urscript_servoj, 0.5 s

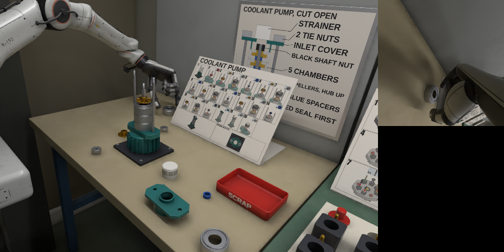R joints -23 58 57 -77 75 31, 809 109 52, -16 -57 -81, 96 -27 0, 47, tips 22 19 177, 21 113 178, 9 62 106, -14 57 94, -30 56 85. Torso joints 437. Base. Camera 46 -711 457, 68 61 -41, 69 -72 7
servoj([-0.3939, 1.0207, 0.9939, -1.3401, 1.3120, 0.5365])
rq_move(167)
set_thumb([0.022, 0.019, 0.177])
set_index([0.021, 0.113, 0.178])
set_middle([0.009, 0.062, 0.106])
set_ring([-0.014, 0.057, 0.094])
set_little([-0.030, 0.056, 0.085])
set_torso([0.437])
set_base([0.000, 0.000, 0.0000])

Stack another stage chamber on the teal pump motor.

servoj([-0.3908, 1.0683, 0.9462, -1.3417, 1.3065, 0.5409])
rq_move(168)
set_thumb([0.021, 0.019, 0.176])
set_ring([-0.014, 0.057, 0.093])
set_little([-0.030, 0.055, 0.084])
